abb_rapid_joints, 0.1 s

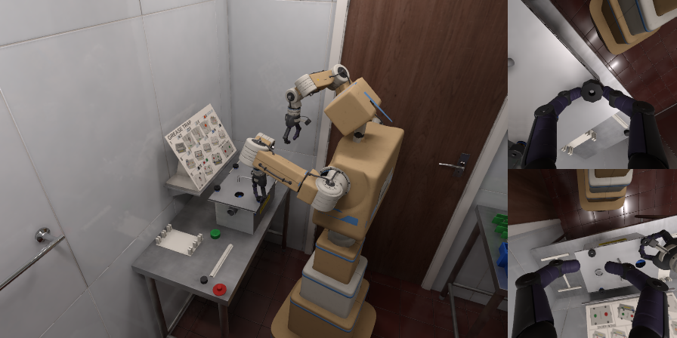R joints 136 9 -102 94 -84 44 87, 349 -118 431, 0 0 -100, 9 100 0, 33, tips 0 -25 130, 0 24 130. L joints 105 4 -112 88 -69 15 144, 397 95 208, 0 0 -100, -87 49 0, 26, tips 0 21 145, 0 -22 147. Torso joints 577. Base. Camera -233 1130 1173, 45 -70 -55, -84 -54 0
T_ROB_R: MoveAbsJ [135.8,9.4,-102.1,93.6,-83.7,44.0,86.8], vmax, fine, tool0;
T_ROB_R: g_MoveTo 32.6;
T_ROB_R: Set_thumb [0.0,-24.7,130.4];
T_ROB_R: Set_index [0.0,24.5,130.5];
T_ROB_L: MoveAbsJ [105.1,3.6,-112.4,87.6,-69.0,15.3,144.5], vmax, fine, tool0;
T_ROB_L: g_MoveTo 26.3;
T_ROB_L: Set_thumb [0.0,21.2,145.4];
T_ROB_L: Set_index [0.0,-21.7,146.6];
Set_torso [577.0];
Set_base [0.0,0.0,0.0];

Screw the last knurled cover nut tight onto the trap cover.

T_ROB_R: MoveAbsJ [135.8,9.5,-102.0,93.8,-83.7,44.0,87.0], vmax, fine, tool0;
T_ROB_R: g_MoveTo 32.4;
T_ROB_R: Set_index [0.0,24.3,130.4];
T_ROB_L: MoveAbsJ [106.0,3.4,-113.5,88.1,-67.8,16.0,135.2], vmax, fine, tool0;
T_ROB_L: g_MoveTo 11.3;
T_ROB_L: Set_thumb [0.0,-9.2,130.6];
T_ROB_L: Set_index [0.0,22.2,120.8];
